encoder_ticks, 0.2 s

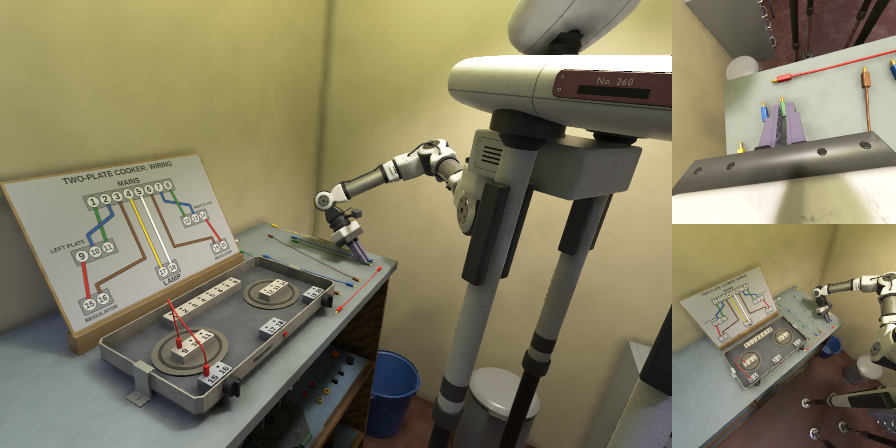R joints 32 100 -119 95 119 -101 25, 620 7 16, -62 -34 -71, -48 88 0, 7. Torso joints 672. Base. Camera -231 710 539, 77 -53 -35, -53 -84 9
2415,3185,690,3125,3403,903,2336,7,672,0,0,2048

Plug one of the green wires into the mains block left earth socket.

2423,3214,705,3147,3418,898,2348,0,673,0,0,2048
